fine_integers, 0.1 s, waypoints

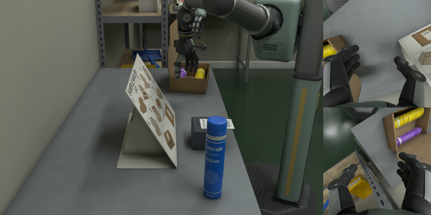R 528 -217 206, -1 44 -90, -1 90 44, 99, tips 0 -59 145, 23 58 147, 0 58 147, -23 58 147. L 359 343 160, 0 0 -100, 14 99 0, 84, tips 0 52 145, 23 -50 147, 0 -50 147, -23 -51 147. Base. Camera -201 1667 624, 41 -82 -40, -89 -45 -1
52808,-21675,20565,195,-30504,-7079,9920,0,-5907,14515,2303,5816,14672,0,5783,14675,-2303,5796,14679,35916,34300,16008,2234,31332,13,8420,0,5158,14486,2303,-5017,14666,0,-5032,14659,-2303,-5076,14651,0,0,0

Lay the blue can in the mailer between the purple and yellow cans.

52795,-21652,20553,196,-30501,-7097,9927,0,-5940,14508,2303,5849,14666,0,5816,14670,-2303,5828,14674,35988,34338,15962,2339,31401,-27,8447,0,5098,14473,2303,-5017,14660,0,-5132,14652,-2303,-5059,14656,-279,-104,61
